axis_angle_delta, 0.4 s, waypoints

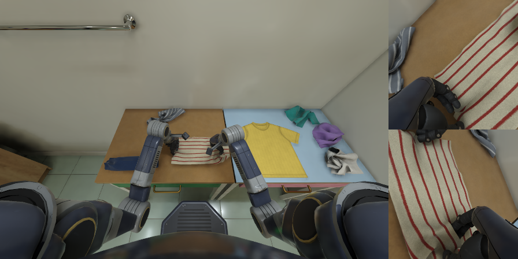R 419 -132 804, -18 -28 -94, 80 51 -31, 18, tips 15 30 124, 24 63 125, 6 64 125, -10 40 66, -21 39 59. L 421 109 802, -37 1 -93, -92 15 37, 21, tips 15 -29 124, 24 -64 125, 7 -65 125, -10 -40 66, -22 -39 59. Base. Head 0 54. Camera 105 0 1448, 58 0 -82, 0 -100 0

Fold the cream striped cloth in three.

right position: 0.2 0.1 0.9; rotation: 0.31 -0.27 -0.91 1.6; gripper: 2.0; thumb: 0.0 -0.2 0.0; index: 0.0 0.0 0.0; middle: 0.0 0.0 0.0; ring: 0.0 0.0 0.1; little: 0.0 0.0 0.0
left position: 0.2 0.2 0.8; rotation: -0.46 -0.89 0.00 1.1; gripper: 2.1; thumb: 0.0 0.0 0.1; index: 0.0 0.0 0.0; middle: -0.1 0.0 0.1; ring: 0.0 0.1 0.0; little: 0.1 0.1 0.1
base: 0.0 0.0 0.0
head: -0.1 0.0
